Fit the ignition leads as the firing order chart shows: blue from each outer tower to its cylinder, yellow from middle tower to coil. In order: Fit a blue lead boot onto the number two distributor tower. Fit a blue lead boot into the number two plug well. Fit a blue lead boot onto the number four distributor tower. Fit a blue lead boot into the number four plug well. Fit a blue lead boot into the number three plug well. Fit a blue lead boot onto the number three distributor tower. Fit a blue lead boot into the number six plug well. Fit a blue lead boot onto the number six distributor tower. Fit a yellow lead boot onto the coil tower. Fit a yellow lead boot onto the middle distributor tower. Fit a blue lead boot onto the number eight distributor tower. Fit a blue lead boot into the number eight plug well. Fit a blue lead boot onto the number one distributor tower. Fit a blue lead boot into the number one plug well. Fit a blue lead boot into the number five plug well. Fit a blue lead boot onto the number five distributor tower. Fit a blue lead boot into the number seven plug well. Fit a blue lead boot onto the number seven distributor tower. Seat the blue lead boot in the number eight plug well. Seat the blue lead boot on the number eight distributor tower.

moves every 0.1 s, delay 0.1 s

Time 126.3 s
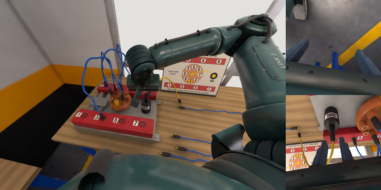C544 R504574331503590543400506495031e578518323 L408727203500600500406500465110e395598199 E480543

R526512507491471500500
R531516509492471501500
R535520511493471502500
R538523513494471502500
R541525515495471502500
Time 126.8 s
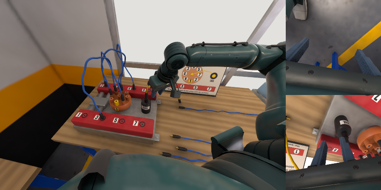C544 R520582335483596524418499443031e606532308 L408727203500600500406500465110e395598199 E480543

R544527517496470503500
R545528519497470503500
R545528521499470503500
R544527523501470503500
R544526524502470503500
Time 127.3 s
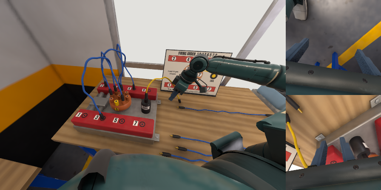C544 R541596345470595505456490411031e617539295 L408727203500600500406500465110e395598199 E480543

R541523525503470502500e498501505
R537520527504469501500e493500512
R529515527506471501500e490501516
R522510524506474500500e489501517
R513505516505483500500
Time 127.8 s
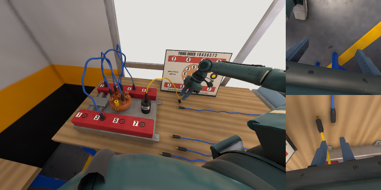C544 R563608360467594490516495401031e614540300 L408727203500600500406500465110e395598199 E480543

hold
hold
hold
hold
hold
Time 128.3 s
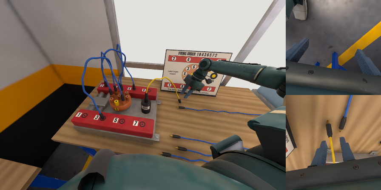C544 R565609363468594490526498403031e613540301 L408727203500600500406500465110e395598199 E480543

R500512503500500499494
R500525506500500498500
R499529506500500498500
R498526503
R497521500501500499500
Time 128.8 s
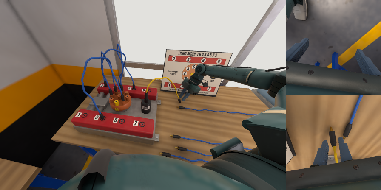C544 R565620365470595490526498403025e610543305 L408727203500600500406500465110e395598199 E480543

R496516499501500499475
R497509499
hold
hold
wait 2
R495486500
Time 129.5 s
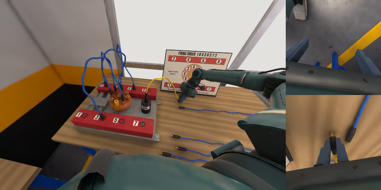C544 R563624365470595491526498403015e609545306 L408727203500600500406500465110e395598199 E480543

R486470499
R471463494e500488501
R457464488499500501500e497488505
R449468486e491489507
R448470486499499502500
